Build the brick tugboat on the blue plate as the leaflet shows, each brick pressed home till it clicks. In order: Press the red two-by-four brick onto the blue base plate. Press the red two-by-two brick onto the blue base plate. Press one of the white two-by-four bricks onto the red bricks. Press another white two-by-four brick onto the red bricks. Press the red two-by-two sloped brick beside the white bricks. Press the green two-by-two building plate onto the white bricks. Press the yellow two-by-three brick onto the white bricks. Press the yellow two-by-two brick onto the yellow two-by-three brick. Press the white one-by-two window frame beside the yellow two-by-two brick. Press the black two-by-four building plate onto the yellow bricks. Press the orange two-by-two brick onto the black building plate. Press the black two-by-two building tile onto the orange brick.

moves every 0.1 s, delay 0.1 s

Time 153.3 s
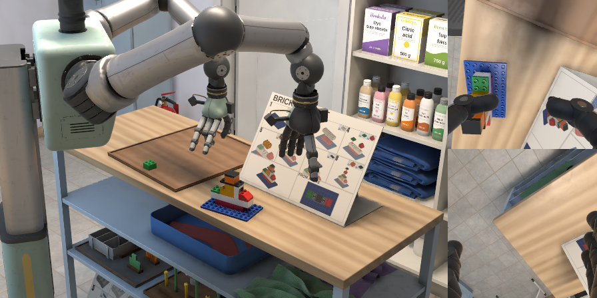C523 R547672636500600500471500596126t500425645i523574647m500574647r477574647e495579585 L494700739501600502552498585045t500532629i523398629m500470631r477398629e451601791

hold
hold
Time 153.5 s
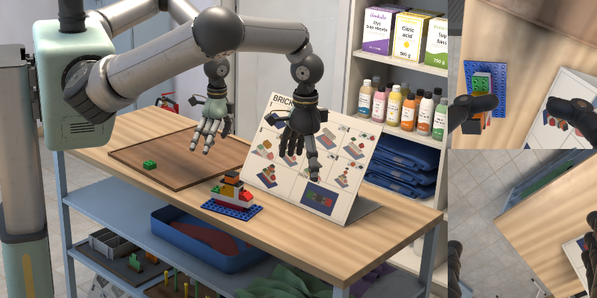C523 R547672636500600500471500596126t500425645i523574647m500574647r477574647e495579585 L494701739501600502552498585045t500532629i523398629m500470631r477398629e451601791

done
